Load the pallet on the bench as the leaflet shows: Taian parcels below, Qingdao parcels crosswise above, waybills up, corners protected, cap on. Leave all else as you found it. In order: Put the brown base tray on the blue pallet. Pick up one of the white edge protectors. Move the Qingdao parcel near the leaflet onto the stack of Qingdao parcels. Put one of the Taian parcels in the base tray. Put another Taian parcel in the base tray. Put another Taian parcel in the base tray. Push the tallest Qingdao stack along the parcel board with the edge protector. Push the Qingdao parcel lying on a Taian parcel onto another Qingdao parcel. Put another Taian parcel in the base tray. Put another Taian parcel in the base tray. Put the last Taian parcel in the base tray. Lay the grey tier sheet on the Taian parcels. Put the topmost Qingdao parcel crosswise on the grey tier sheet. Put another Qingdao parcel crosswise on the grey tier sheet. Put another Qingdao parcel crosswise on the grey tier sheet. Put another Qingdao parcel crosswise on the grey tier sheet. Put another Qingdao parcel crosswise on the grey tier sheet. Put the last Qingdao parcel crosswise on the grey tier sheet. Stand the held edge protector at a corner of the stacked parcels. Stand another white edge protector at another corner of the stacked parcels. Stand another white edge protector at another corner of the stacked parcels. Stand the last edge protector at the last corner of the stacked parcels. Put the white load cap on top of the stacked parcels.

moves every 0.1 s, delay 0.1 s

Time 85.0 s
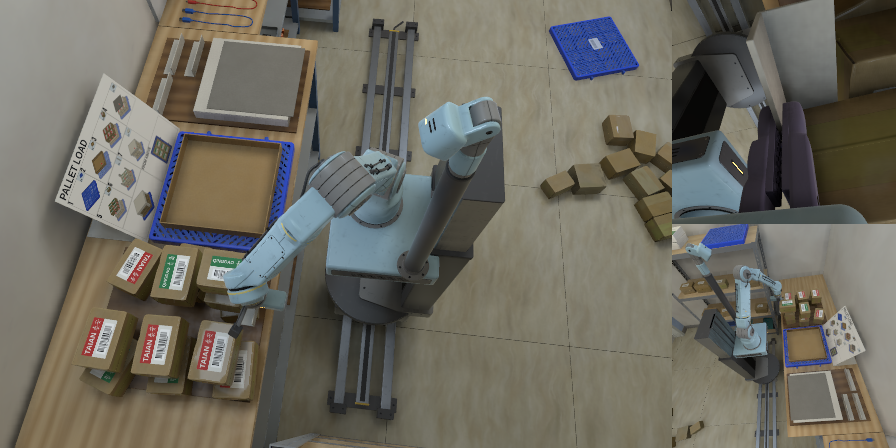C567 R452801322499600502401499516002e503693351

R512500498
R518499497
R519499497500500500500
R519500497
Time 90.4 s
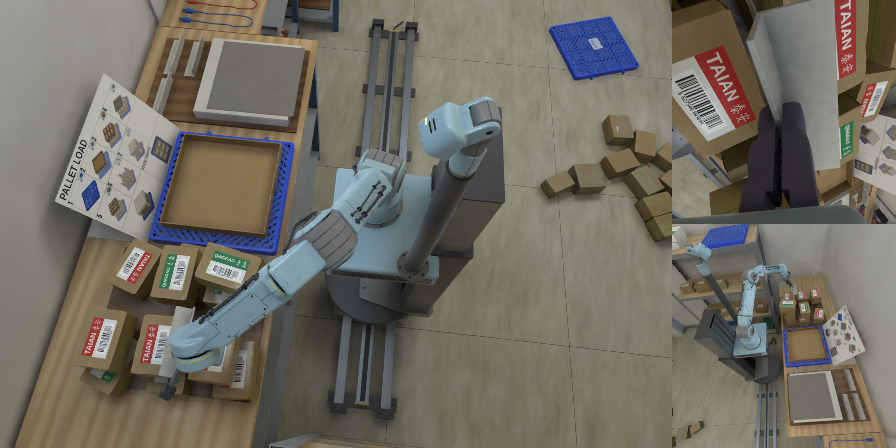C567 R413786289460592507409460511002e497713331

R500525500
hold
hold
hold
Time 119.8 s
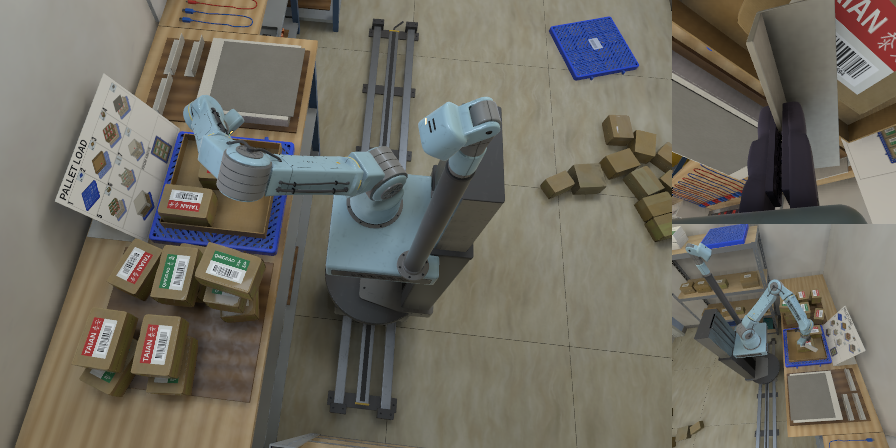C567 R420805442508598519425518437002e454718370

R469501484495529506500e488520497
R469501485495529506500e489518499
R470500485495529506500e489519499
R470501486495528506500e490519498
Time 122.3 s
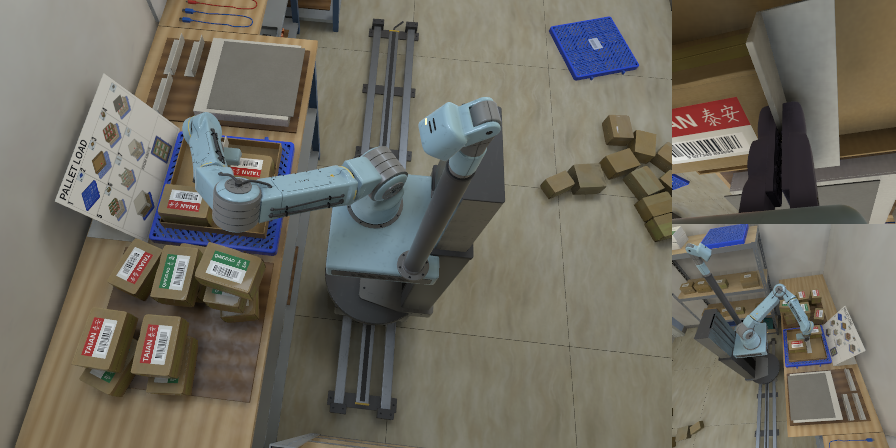C567 R415817429500600502401500512002e448735360

hold
R500485501500498500500
R501472504500495500500e509480504
R508477509499486502500e509475511
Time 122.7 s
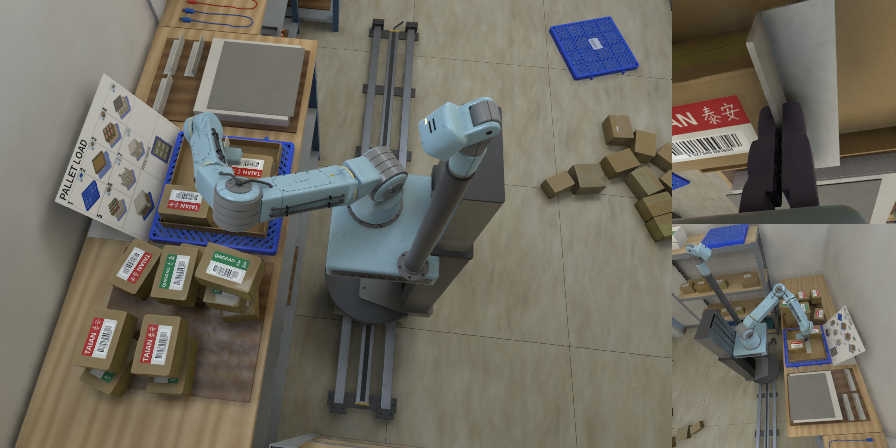C567 R415813430500600502401500510002e450730361

R515491513498476502500e507473520
R519498516498472503500e506472526
R520499516498472503500e507474528
R520500516498471503500e507475531
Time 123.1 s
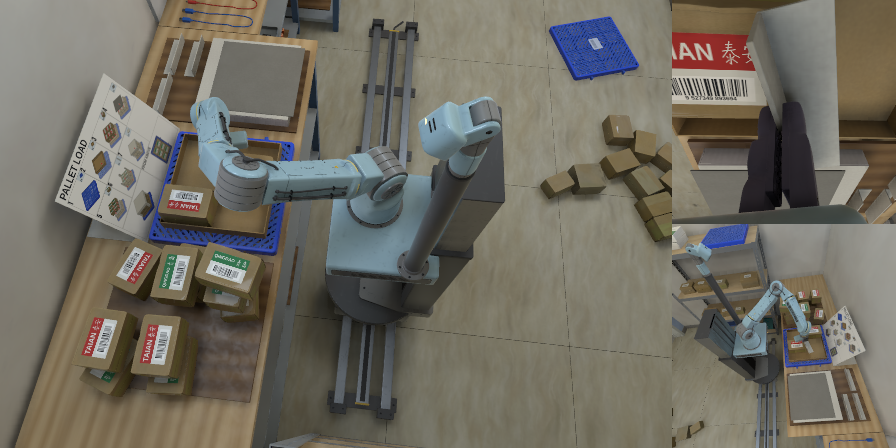C567 R421809435497600499402496480002e452721368

R521500517498471502500e508476533
R521499517498471502500e509478534
R520500516498471503500e509480534
R520500516498471503500e510481535
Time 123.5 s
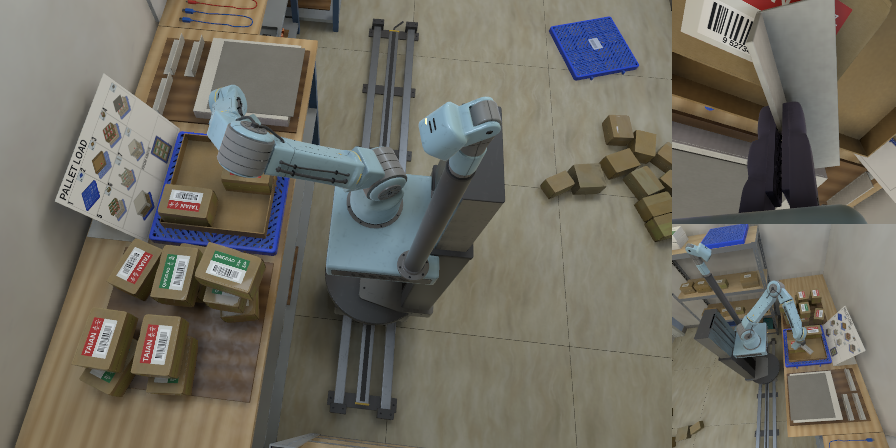C567 R430809442495600493420491441002e456711383

R521500517498471503500e510483535
R521499516498471503500e510486533
R521499516498472503500e511488532
R521500516498472502500e511490532
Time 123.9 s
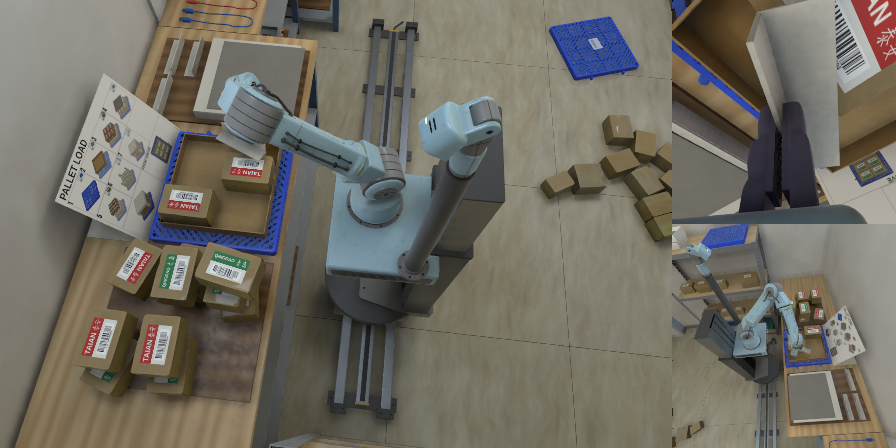C567 R439809449494599487453486413002e460703398

R519500515498474502500e510492528
R512500509499483502500e506496517
hold
hold
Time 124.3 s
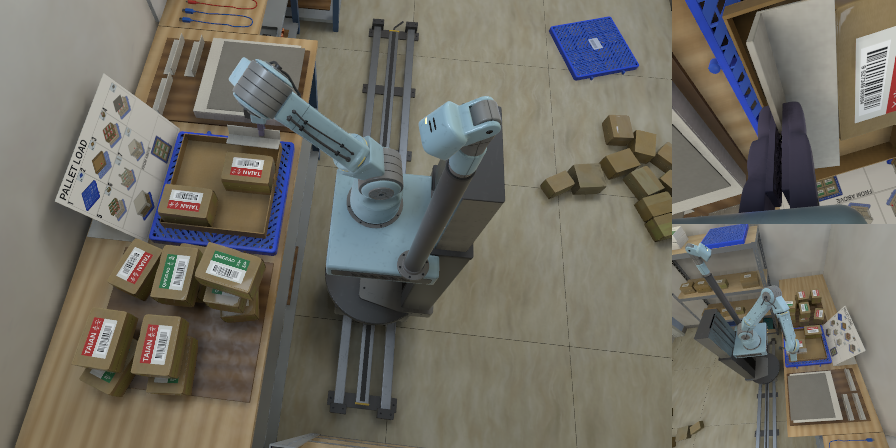C567 R447809455496598482487482402002e464700409

hold
R499513501
R499526501
R499532501
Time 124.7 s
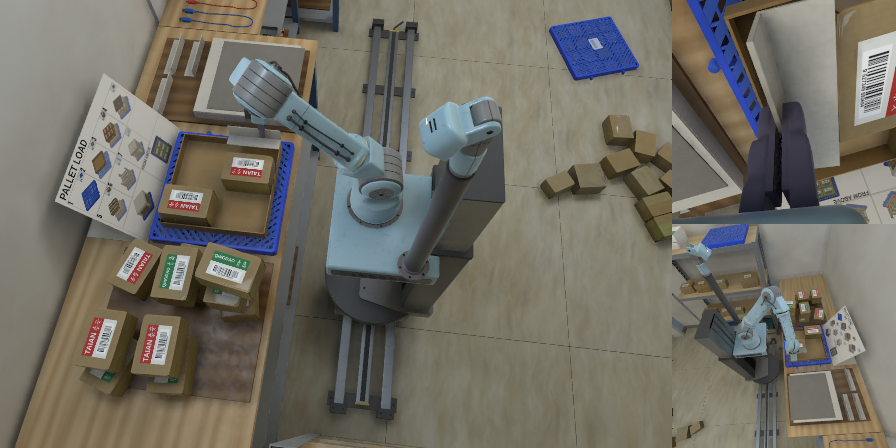C567 R446813455496598482488482402002e461703411

R499529498500500501500
R498520487
R496509475e496503484
R495502468e500498476
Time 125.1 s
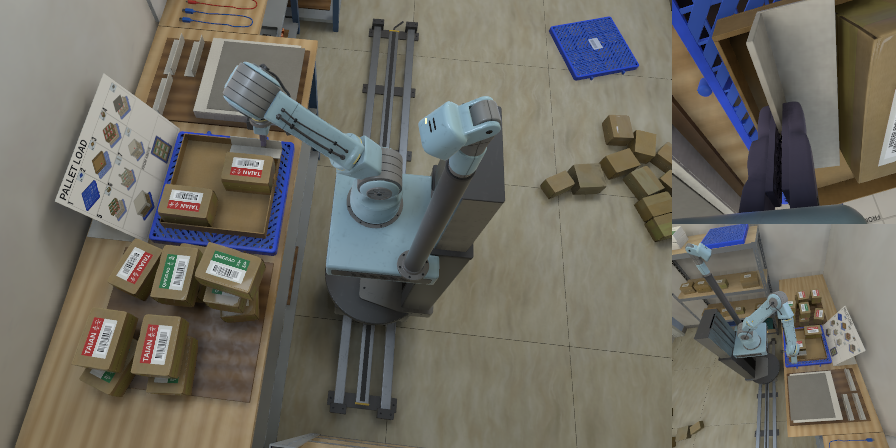C567 R446823453495598482488482402002e457707413

R495500466e503495476
R496500467e504495476
R496500466
R495500465
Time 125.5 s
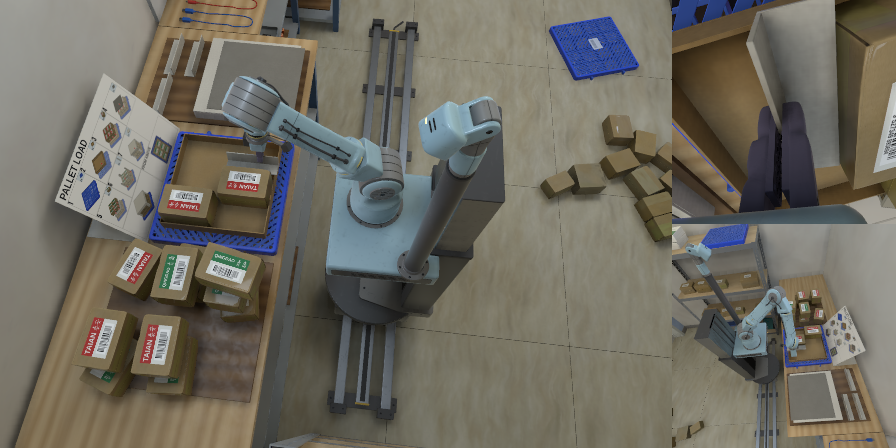C567 R444824439495598483488482402002e457706403

R495500466
R496500467
R496500471499500500500
R497500482
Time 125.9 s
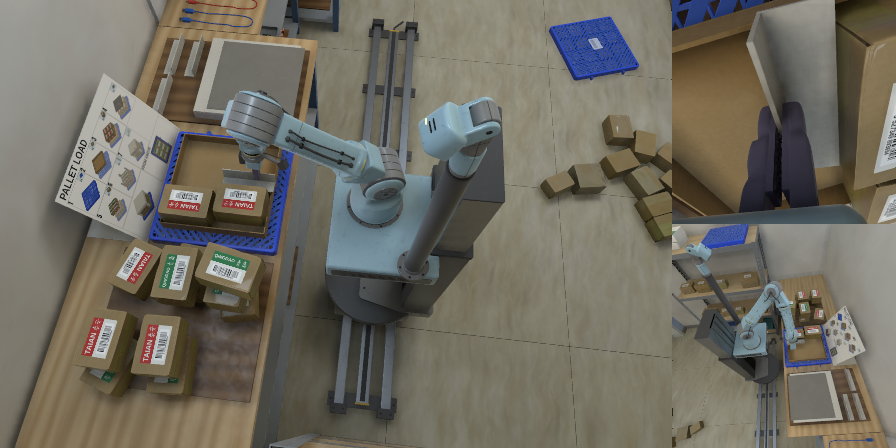C567 R442824422495598483488482402002e461704391

R499500493
hold
hold
R500486503e509492496
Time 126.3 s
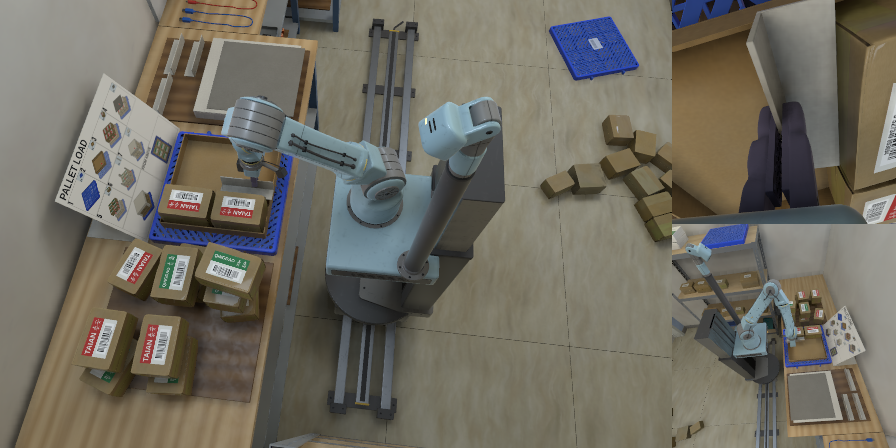C567 R441824419495598482488481402002e461703390

R501470507e521482495
R501453505e535472494
R500441502e547467493
R499435498500501500500e552467494
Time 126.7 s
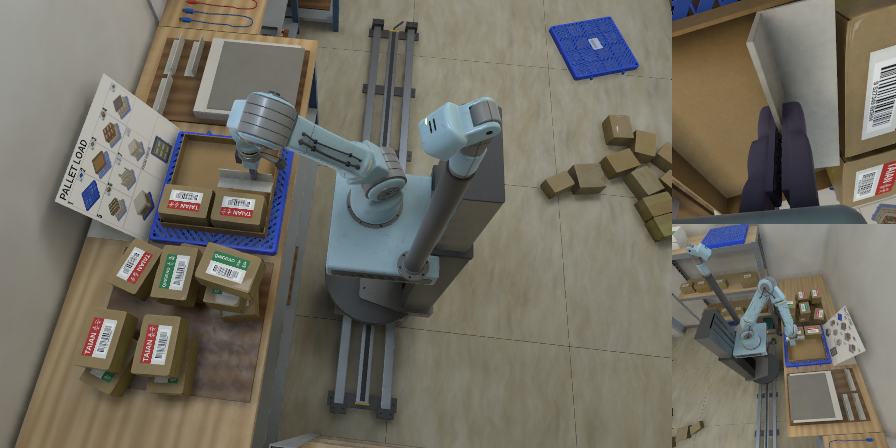C567 R441812421495598482488481402002e470696388

R498438494500502500500e551472497
R491442483499505500500e548478495
R484451469499510501500e539486491
R476467454498515502500e526494482
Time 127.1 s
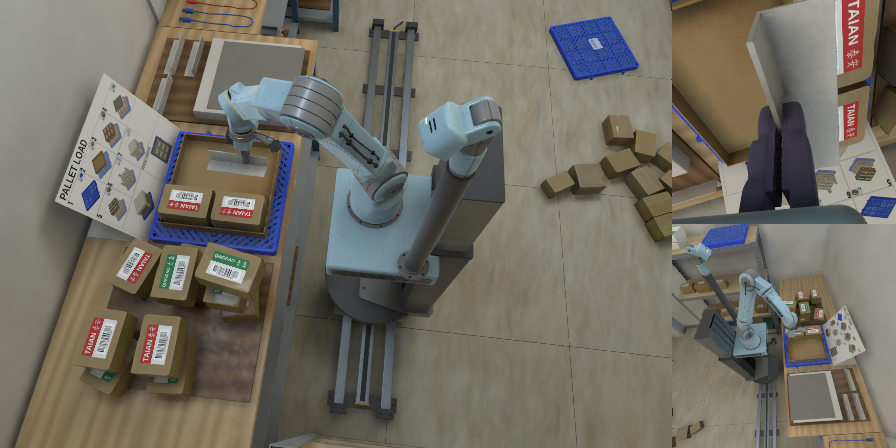C567 R440785418494598482484481403002e492684386

R472484445498518502500e511502473
R470495442498519502500e502508465
R470498440497520503500e499513459
R471500441497519504500
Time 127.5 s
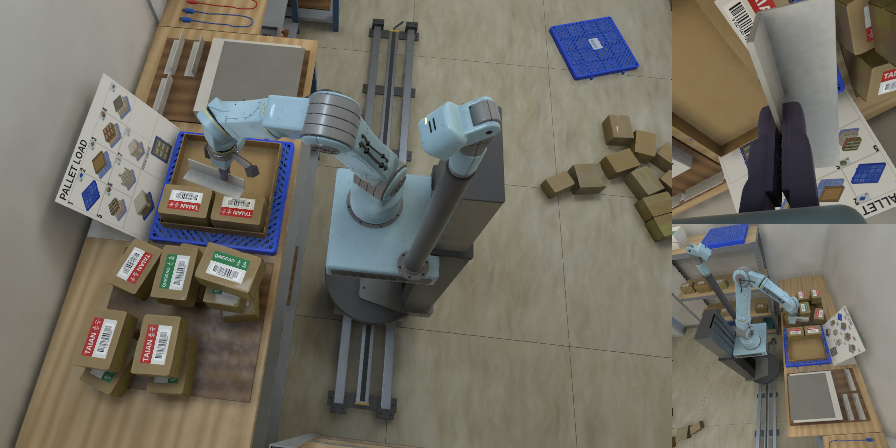C567 R428776396487598482460479411002e499684375

R470500441498519503500
R471500442498519503500
R471500441497520503500e498529452
R471500441497520503500e497533451
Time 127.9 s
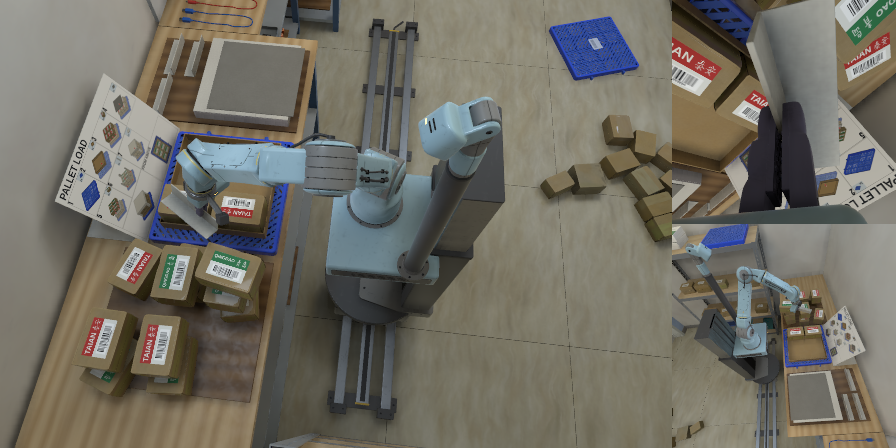C567 R416776370478596485437474426002e498692355

R470501442498519503500e496536455
R470500443498519503500e495539458
R471500442497520503500
R471500443497519503500
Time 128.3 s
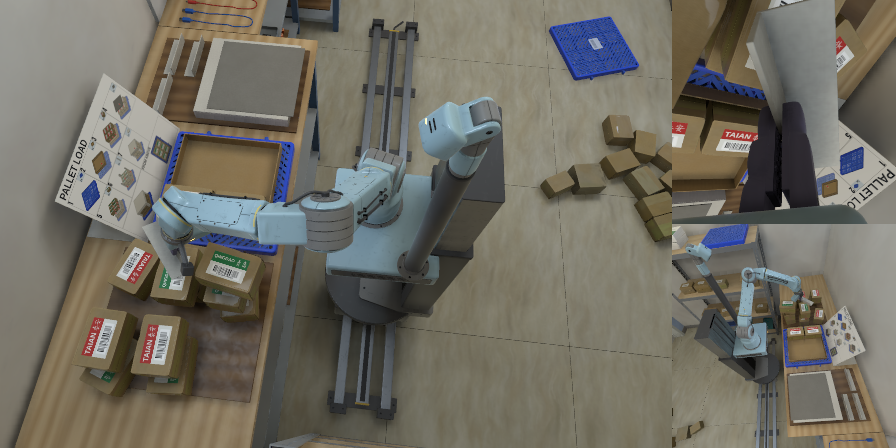C567 R403775345470595490420469449002e496708335

R471500444497519503500
R471500446498519503500
R473500448498518503500
R476501455498516503500e476539491
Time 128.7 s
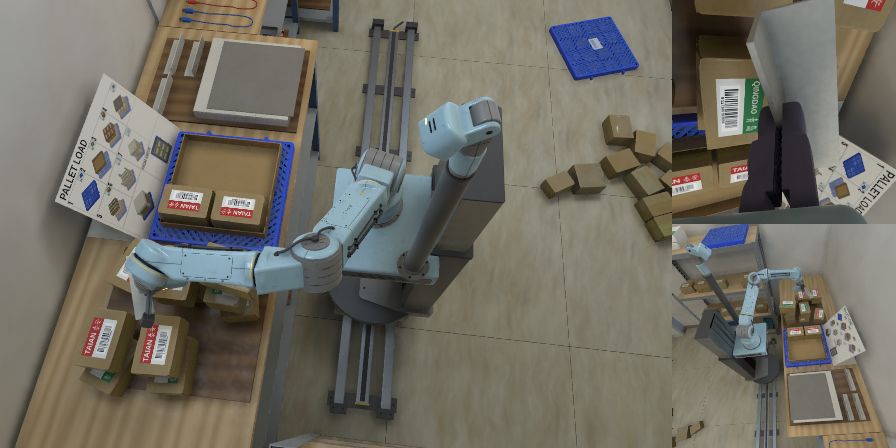C567 R389775317464593498409464479002e488731322

R479503462498513503500
R481504466498512502500
R482514468498512502500
R482531470499511502500
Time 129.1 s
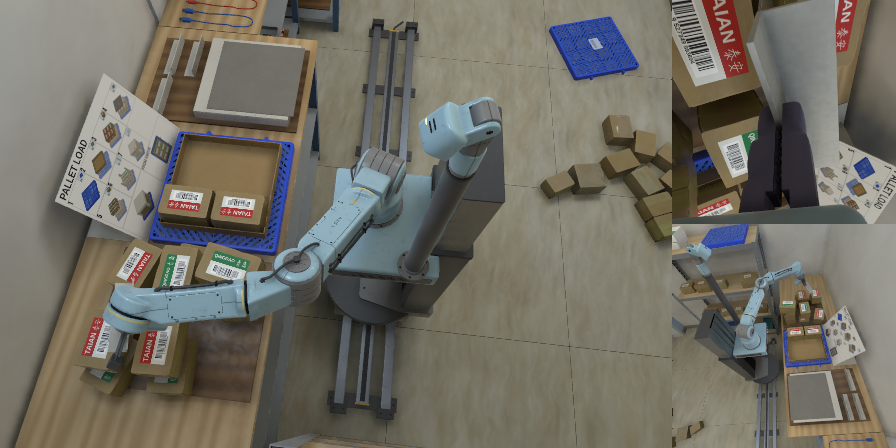C567 R382776301461592503408461497002e479742322

R487540478499508501500
R493540493
R498527501
R499512501
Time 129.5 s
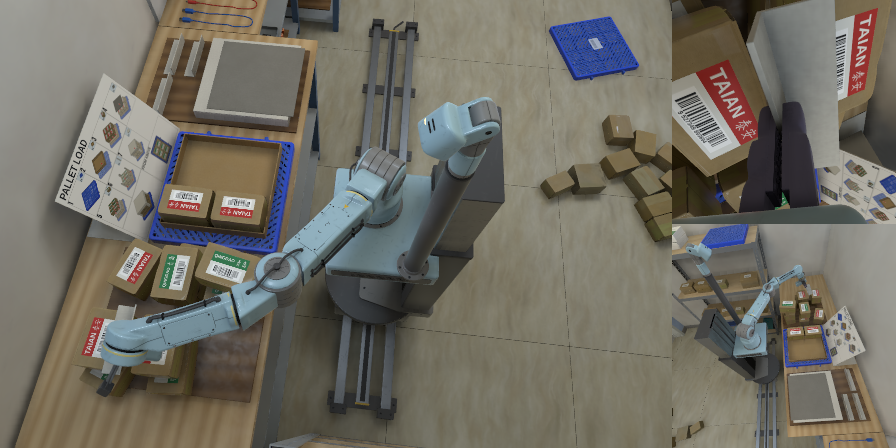C567 R377792292460592506409460508002e471755323

R499502501
hold
hold
R500504500
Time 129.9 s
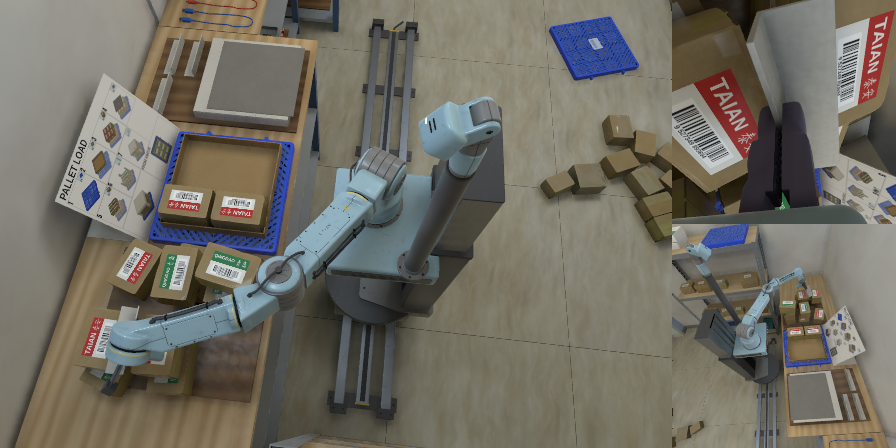C567 R376795292460592506409460508002e471756322

R500511501
R499516501
R499517501
R505512500e510509492
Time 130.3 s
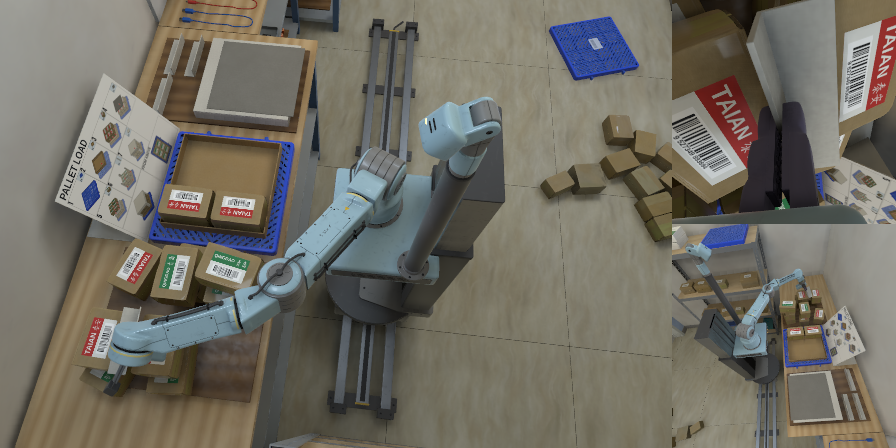C567 R376799292460592506409460508002e472758321

R514505498500499501500e520502485
R521500497500497501500
R524500497500497500500
R522500498501497499500
